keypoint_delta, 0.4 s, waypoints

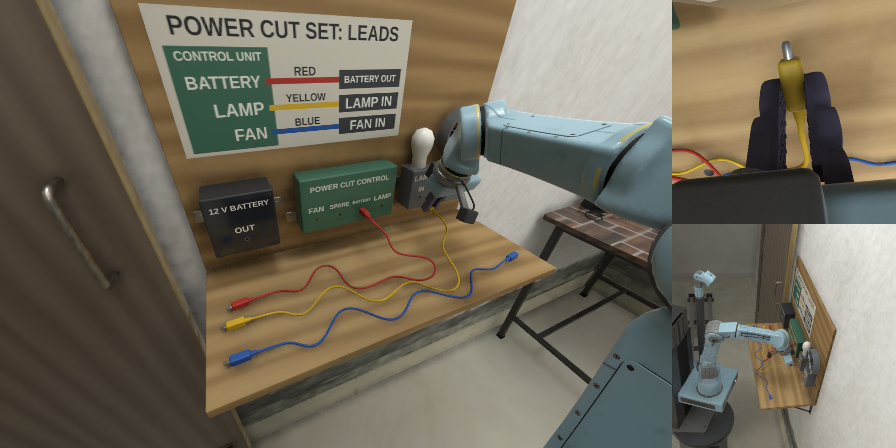R 207 273 510, -16 91 38, 92 -1 39, 12. Base. Head 1 32. Camera 1258, 0 53 85, 100 0 0

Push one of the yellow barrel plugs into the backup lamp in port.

R501498504512500505490501495 B500500500
